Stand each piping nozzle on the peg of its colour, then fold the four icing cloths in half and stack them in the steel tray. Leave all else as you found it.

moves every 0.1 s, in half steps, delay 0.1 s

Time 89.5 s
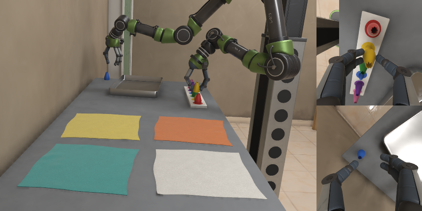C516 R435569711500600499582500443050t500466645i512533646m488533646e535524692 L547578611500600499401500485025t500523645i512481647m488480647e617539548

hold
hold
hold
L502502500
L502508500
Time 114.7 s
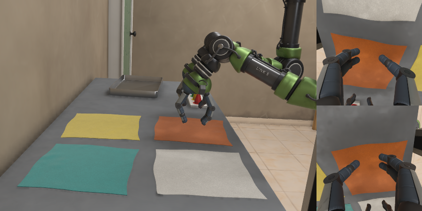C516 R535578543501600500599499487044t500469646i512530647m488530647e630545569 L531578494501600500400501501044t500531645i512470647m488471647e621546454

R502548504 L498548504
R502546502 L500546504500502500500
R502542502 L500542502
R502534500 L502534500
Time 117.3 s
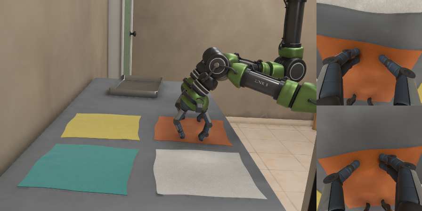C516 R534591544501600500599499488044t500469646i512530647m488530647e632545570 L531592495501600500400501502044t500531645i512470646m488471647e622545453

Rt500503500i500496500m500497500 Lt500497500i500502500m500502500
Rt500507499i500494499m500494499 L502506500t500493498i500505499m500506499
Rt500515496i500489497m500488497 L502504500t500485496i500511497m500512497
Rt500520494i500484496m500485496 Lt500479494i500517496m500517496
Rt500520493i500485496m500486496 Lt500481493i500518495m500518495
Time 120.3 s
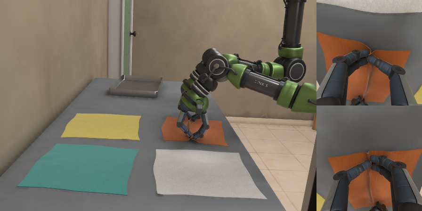C516 R534592543501600500599499488000t500495640i512509643m488510644e632545570 L531592495501600500400501502000t500505640i512491643m488490643e622545453

Ri500502502 Lt500504503i500499501m500500501
Rt500497502m500501501 Lt500505503i500498501m500499501
Rt500497502i500503502 Lt500504502
Rt500496502i500504502m500502502 Lt500504502i500497502m500498502
Rt500494503i500505502m500504502 Lt500506503i500495502m500495502
Rt500498501i500502501m500501501 Lt500502501i500498501m500499501
Rt500502500i500499500m500499500 Lt500497499i500502500m500502500
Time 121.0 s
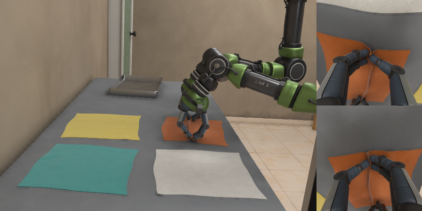C516 R534592544501600500599499488000t500493643i512509645m488510645e632545570 L531592495501600500400501502000t500507643i512491644m488490645e622545453

Rt500503499i500498500m500498499 Lt500495498i500504499m500504499
Rt500505498i500496499m500495499 Lt500493497i500506498m500506498
Rt500514493i500489496m500489496 Lt500485492i500513495m500513495
Rt500522487i500482492m500482492 Lt500479487i500518492m500518492
Rt500522486i500482491m500482491 L500504500t500479487m500518491
Rm500482491
hold
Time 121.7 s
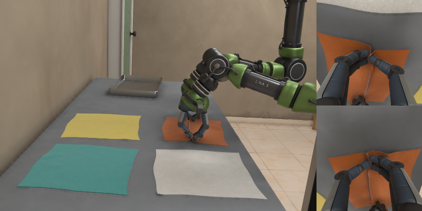C516 R535592544501600500599499488000t500494642i512507644m488509644e632545570 L531592495501600500400501502000t500506642i512493644m488491644e622545453

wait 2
R500502500
R500498500 L500498500
R500492500 L500492500
R502482502t500521487 L500484500
R502472502i500483492 L500474500i500516492
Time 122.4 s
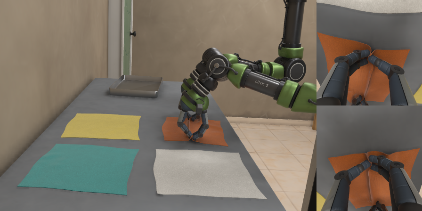C516 R534592543501600500599499488000t500495642i512507644m488508644e632545570 L531592495501600500400501502000t500505642i512493644m488491644e622545453

R504466502 L502466500m500518492
R502460500 L502460500
R502458500 L502456498
R500454500 L502454498m500518491
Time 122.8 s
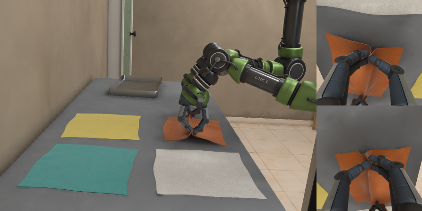C516 R535586544501600500599499488000t500495642i512507644m488508644e632545570 L531587495501600500400501502000t500506642i512493644m488492644e622545453

R502454500502500500500 L502452498
R502452500 L502452500
R504452500 L502452500
R502452502 L502452500
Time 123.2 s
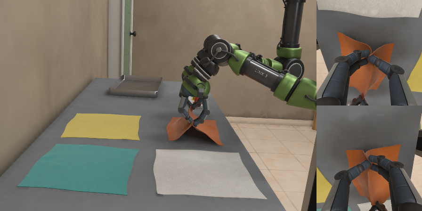C516 R534579543501600500599499488000t500495642i512507644m488508644e630545569 L531579495501600500400501502000t500506642i512493644m488492644e620546454

R502452502 L502452500
R500452500 L502452500
R502452500 L502452500500500502500
R502452500 L502452498
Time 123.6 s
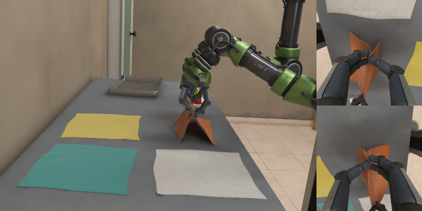C516 R534571544501600500599499488000t500495642i512507644m488508644e628546568 L531571495501600500400501502000t500506642i512493644m488492644e618546455

R502452500 L502452498
R502452500 L502450498
R502452500 L502450500
R502452502 L502452500
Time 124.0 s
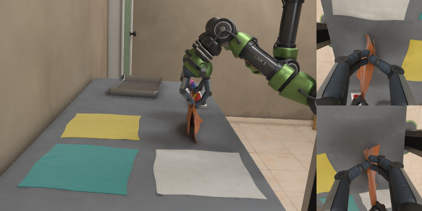C516 R534564543501600500599499488000t500495642i512507644m488508644e625546567 L531564495500600500400500502000t500506642i512493644m488492644e616546456

R502452502500502502500 L502454500
R502456500 L502456500
R502460500 L502458498
R502464500 L502464498
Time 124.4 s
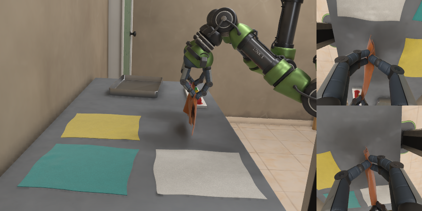C516 R534556544500600500599500487000t500495642i512507644m488508644e622546566 L531556495500600500400500502000t500506642i512493644m488492644e613546458

R502468500 L502470498
R502476502 L502478500
R502484502 L502484500
hold
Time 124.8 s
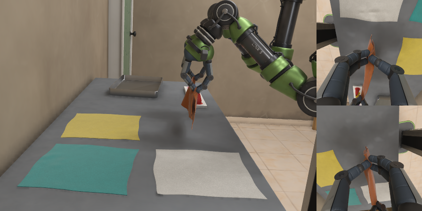C516 R534552544500600500599500487000t500495642i512507644m488508644e619546565 L531552495500600500400500502000t500506642i512493644m488492644e610545460

R502496500
hold
hold
hold
